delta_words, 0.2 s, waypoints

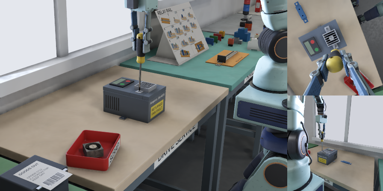R 1 323 1290, 3 100 4, 77 0 -64, 31. Base. Camera 593, 1 36 93, 100 -3 0

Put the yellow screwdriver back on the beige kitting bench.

R near 1 tipaway 0 close 9 B501500500
